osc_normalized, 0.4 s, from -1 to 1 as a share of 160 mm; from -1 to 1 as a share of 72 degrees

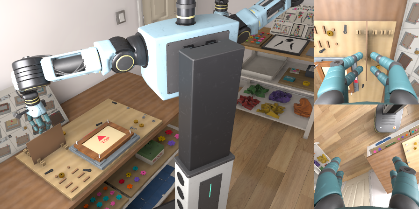R 341 -369 425, 0 0 -100, 0 100 0, 112, tips 19 -66 131, 19 66 131, -19 66 131, -19 -66 131. L 357 552 175, 0 0 -100, 88 47 0, 15, tips 19 16 131, 19 -16 131, -19 -16 131, -19 16 131. Base. Camera -734 470 904, 76 -34 -55, -43 -90 -4

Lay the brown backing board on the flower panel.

[0.000, 0.000, 0.000, 0.000, 0.000, 0.000, -1.00, 0.000, 0.000, 0.000, 0.000, 0.000, 0.000, 0.000, 0.000, 0.000, 0.000, 0.000, 0.000, -0.002, -0.007, -0.152, 0.000, 0.000, 0.000, 0.72, 0.000, 0.000, 0.000, 0.000, 0.000, 0.000, 0.000, 0.000, 0.000, 0.000, 0.000, 0.000, 0.000, 0.000, 0.000]
